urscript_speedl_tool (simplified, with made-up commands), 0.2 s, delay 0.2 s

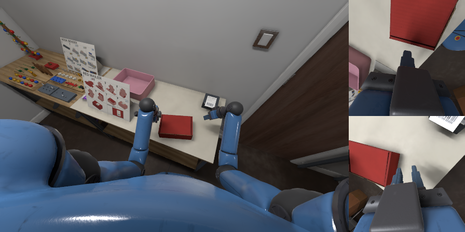R 224 666 414, -34 88 33, 91 23 34, 27. L -118 664 401, 6 97 24, -7 24 -97, 0. Base. Camera 809, 0 84 54, 100 0 0

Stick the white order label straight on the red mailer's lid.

right: speedl(in_tool([0.059, 0.086, 0.056, -0.93, -0.04, -1.07]), a=5)
right: rq_move(159)
left: speedl(in_tool([0.000, 0.000, 0.000, 0.00, 0.00, 0.00]), a=5)
left: rq_move(255)
set_base([0.000, 0.000, 0.00])
